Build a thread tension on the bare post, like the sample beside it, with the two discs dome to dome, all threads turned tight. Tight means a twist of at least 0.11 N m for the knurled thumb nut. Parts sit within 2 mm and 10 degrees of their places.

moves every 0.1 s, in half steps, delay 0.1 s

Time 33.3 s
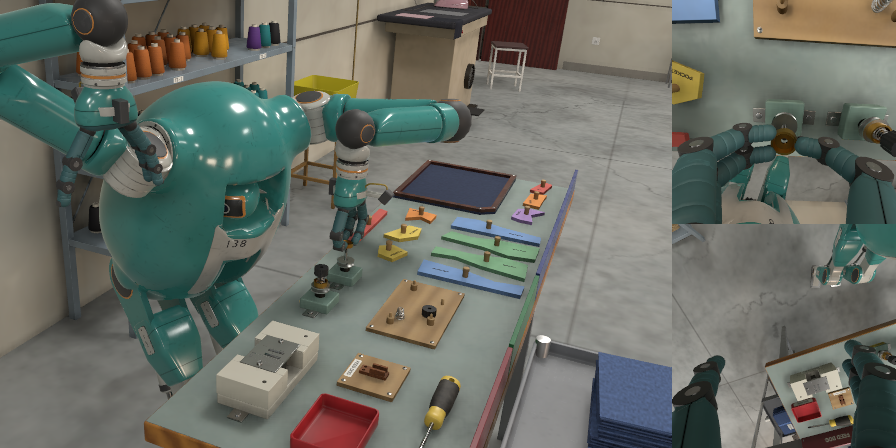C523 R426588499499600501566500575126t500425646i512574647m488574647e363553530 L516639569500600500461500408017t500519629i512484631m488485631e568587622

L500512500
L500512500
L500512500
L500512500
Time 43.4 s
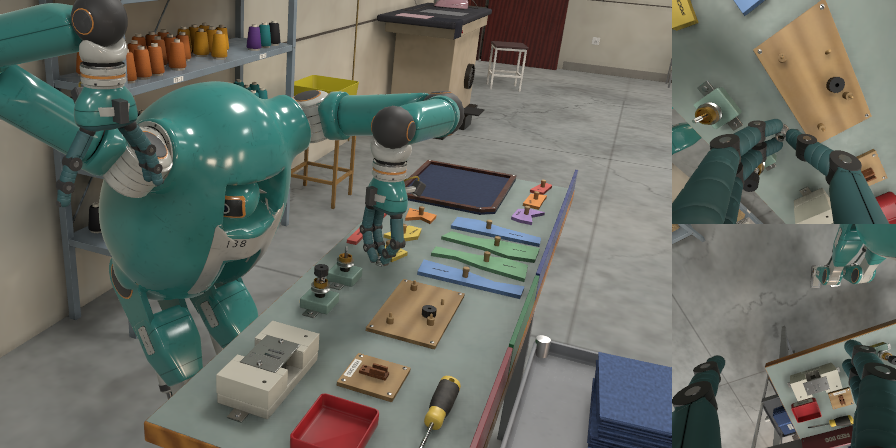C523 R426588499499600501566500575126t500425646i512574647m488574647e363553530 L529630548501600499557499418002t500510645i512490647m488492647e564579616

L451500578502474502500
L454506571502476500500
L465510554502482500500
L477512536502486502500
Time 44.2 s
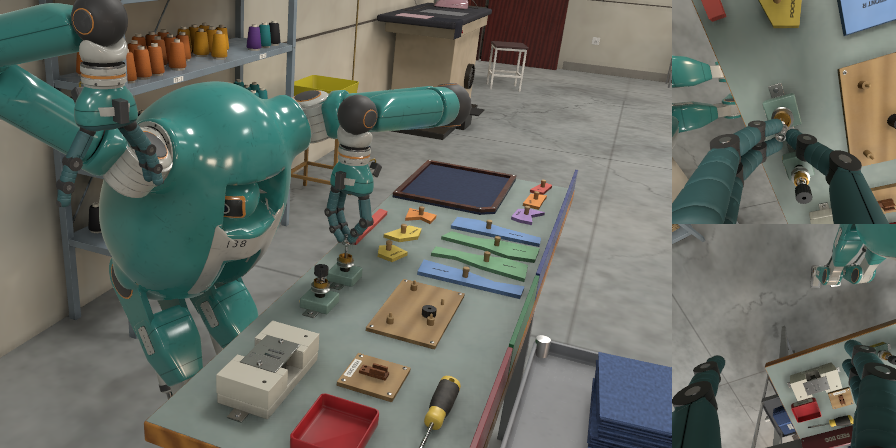C523 R426588499499600501566500575126t500425646i512574647m488574647e363553530 L517633568500600500574500433002t500510645i512490647m488492647e568579623

hold
hold
L500502498500500498500
hold
L500506498
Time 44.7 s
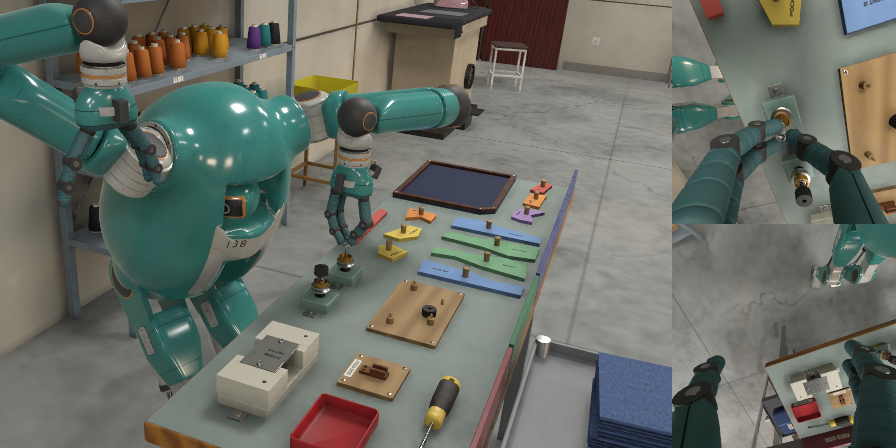C523 R426588499499600501566500575126t500425646i512574647m488574647e363553530 L517633568501600500574499433002t500510645i512490647m488492647e567579623

L500510500
L500512500
L500512500
L500512500
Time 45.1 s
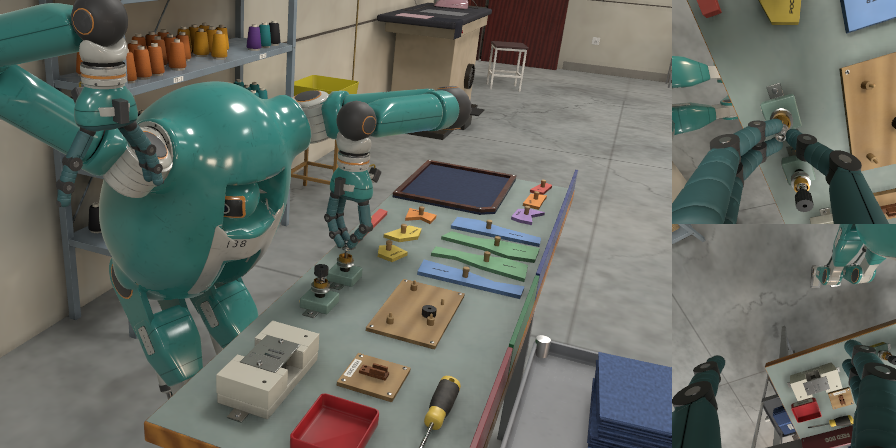C523 R426588499499600501566500575126t500425646i512574647m488574647e363553530 L517635568500600500574500433002t500510645i512490647m488492647e568580622

L500512500
L500512500
L500512500
L500512500
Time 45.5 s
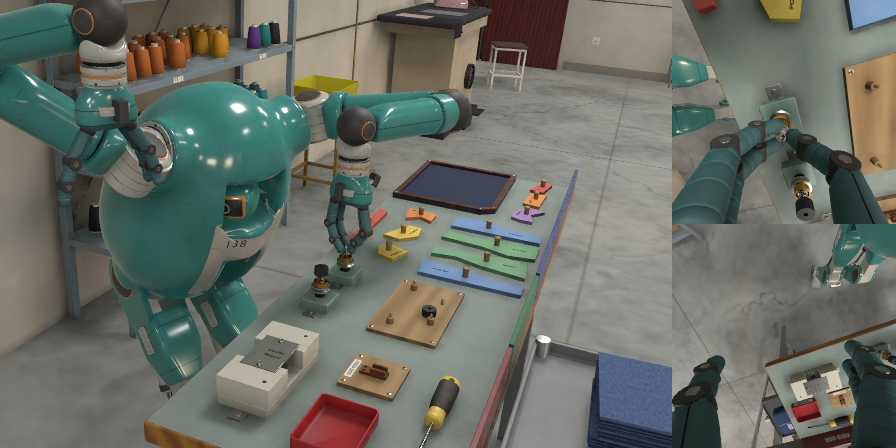C523 R426588499499600501566500575126t500425646i512574647m488574647e363553530 L517638568501600500574500433002t500510645i512490647m488492647e568582622

L500510500
L500508500
L500506500
L500504500
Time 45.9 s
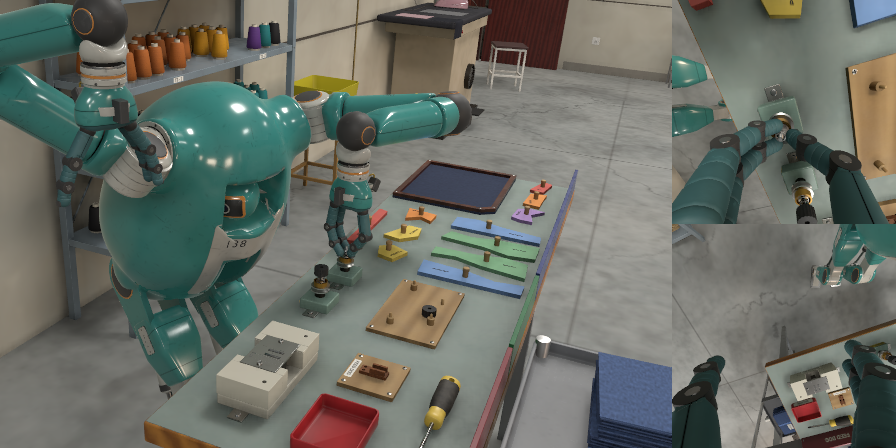C523 R426588499499600501566500575126t500425646i512574647m488574647e363553530 L517640568501600500574499433002t500510646i512491647m488492647e568583622

L500504500
hold
hold
L500500500
hold
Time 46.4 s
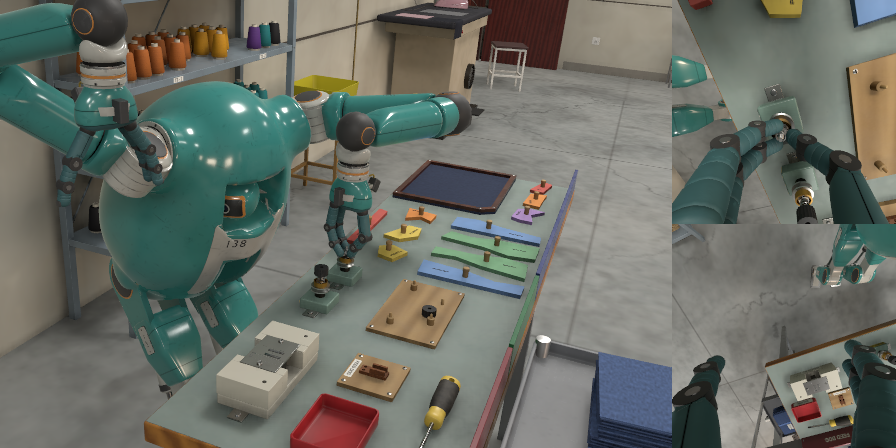C523 R426588499499600501566500575126t500425646i512574647m488574647e363553530 L517640568500600500574500433002t500510646i512491647m488492647e568583622

hold
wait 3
L500500500500496500500t500498499i500502499m500502499
L500500500500494500500t500499500i500501500m500501500
L500500500500494500500t500501500i500499500m500499500
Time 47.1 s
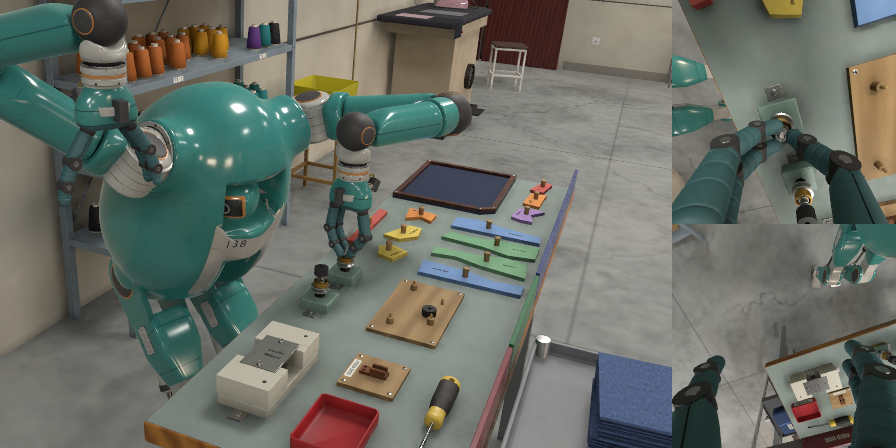C523 R426588499499600501566500575126t500425646i512574647m488574647e363553530 L517640568500600500575500434002t500511646i512491647m488492647e568583622

L500500500500494500500t500503500i500497500m500497500
L500500500500492500500t500504500i500496500m500495500
L500500500500492500500t500507500i500492500m500491500
L500498500500492500500t500505500
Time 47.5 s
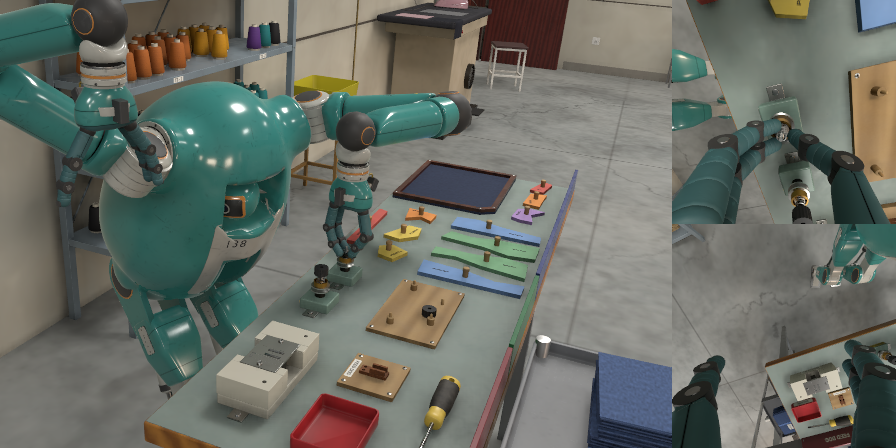C523 R426588499499600501566500575126t500425646i512574647m488574647e363553530 L517640568501600500578500438009t500514646i512488647m488488647e568583622

L500498500500494500500t500502500i500497500m500496500
L500494500t500508500i500492500m500491500
L500490500
L500484500
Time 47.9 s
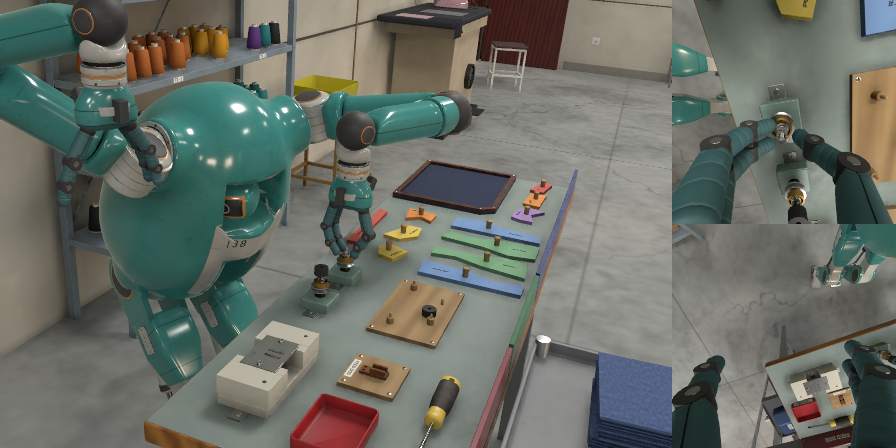C523 R426588499499600501566500575126t500425646i512574647m488574647e363553530 L517639568501600500581500441024t500521646i512480647m488480647e568582622

L503478496500498500500
L515472487500494500500
L529470475500490500500
L549472456500484500500
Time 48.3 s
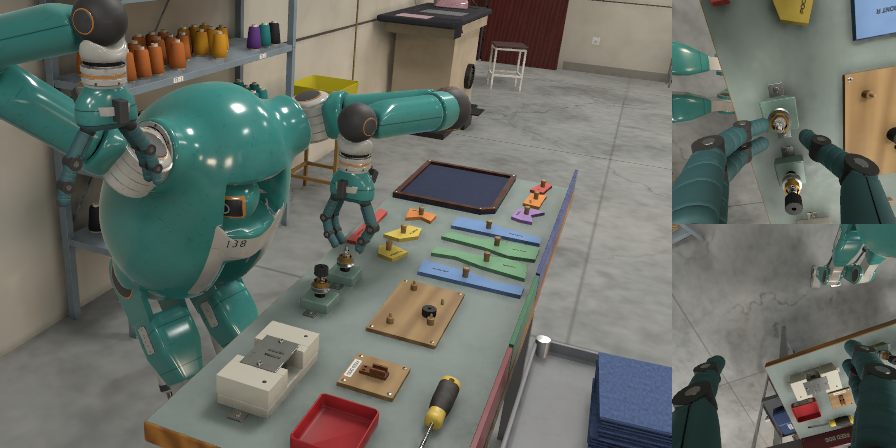C523 R426588499499600501566500575126t500425646i512574647m488574647e363553530 L519634566501600500582500443032t500525646i512476647m488475647e567579623

L566478439500480500500
L579488429500478500500
L581498426500476500500
L581510428500476500500
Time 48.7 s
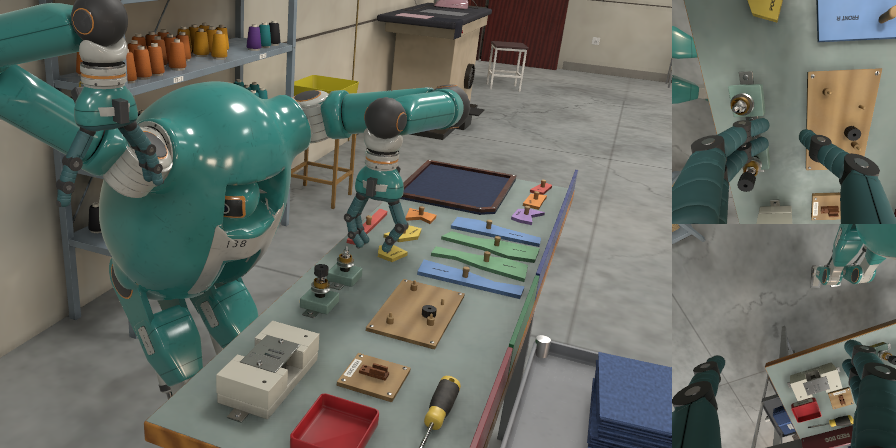C523 R426588499499600501566500575126t500425646i512574647m488574647e363553530 L533630553500600500590500456033t500525646i512476647m488475647e565580618

L579520429500476500500
L574532435498478498500
L566540441498480498500
L549544456498484498500
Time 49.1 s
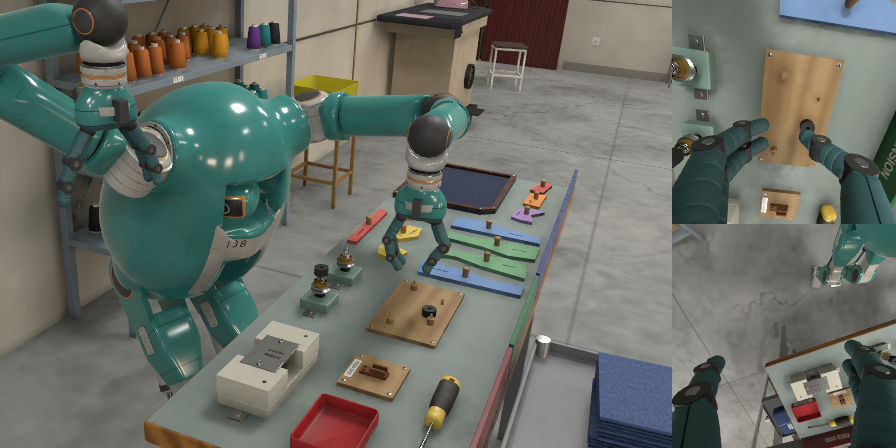C523 R426588499499600501566500575126t500425646i512574647m488574647e363553530 L549635538500600501596500472033t500525646i512476647m488475647e562584610

L528540473498488500500
L510530488
L505520497
hold
